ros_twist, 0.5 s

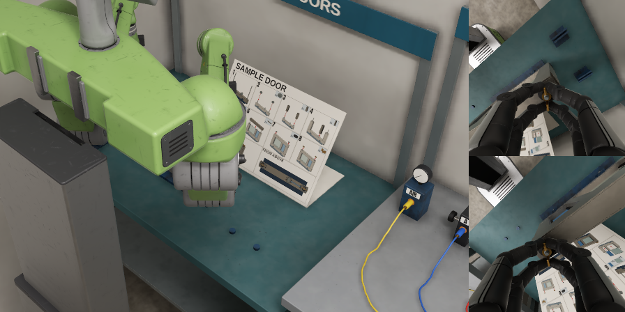R 490 171 1032, 1 0 -100, 60 80 0, 0, tips 18 -9 146, 18 4 146, -18 10 145, -18 -4 144. L 489 522 1033, 0 0 -100, 61 79 0, 0, tips 19 3 145, 18 -10 145, -18 -4 145, -18 9 146. Base. Camera -538 -820 2121, 57 51 -64, 67 -74 1

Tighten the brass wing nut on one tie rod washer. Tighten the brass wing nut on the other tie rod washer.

right_twist: {linear: {x: 0.000, y: 0.000, z: 0.001}, angular: {x: 0.02, y: 0.01, z: -1.48}}
right_gripper: {position: 0.000}
right_thumb: {thumb_x: 0.000, thumb_y: 0.000, thumb_z: 0.003}
right_index: {index_x: 0.000, index_y: 0.000, index_z: 0.002}
right_middle: {middle_x: 0.000, middle_y: 0.000, middle_z: 0.000}
right_ring: {ring_x: 0.000, ring_y: 0.000, ring_z: 0.000}
left_twist: {linear: {x: -0.002, y: 0.000, z: 0.000}, angular: {x: -0.01, y: 0.00, z: -1.49}}
left_gripper: {position: 0.000}
left_thumb: {thumb_x: 0.000, thumb_y: 0.000, thumb_z: 0.000}
left_index: {index_x: 0.000, index_y: 0.000, index_z: 0.000}
left_middle: {middle_x: 0.000, middle_y: 0.000, middle_z: 0.000}
left_ring: {ring_x: 0.000, ring_y: 0.000, ring_z: 0.000}
cmd_vel: {linear: {x: 0.000, y: 0.000}, angular: {z: 0.000}}
